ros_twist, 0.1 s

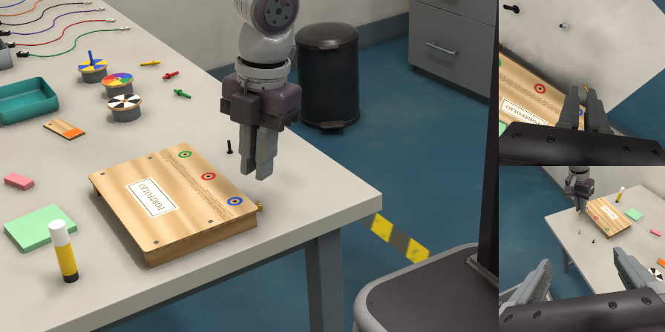R 354 -131 216, 47 66 -58, 88 -40 26, 94. L 536 145 56, 14 -3 -99, -48 87 -9, 14. Camera 868 920 543, -33 -80 -50, -90 43 -9

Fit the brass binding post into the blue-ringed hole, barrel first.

right_twist: {linear: {x: 0.000, y: 0.000, z: 0.000}, angular: {x: 0.00, y: 0.00, z: 0.00}}
right_gripper: {position: 0.094}
left_twist: {linear: {x: 0.004, y: -0.003, z: -0.060}, angular: {x: -0.19, y: 0.18, z: 1.43}}
left_gripper: {position: 0.014}
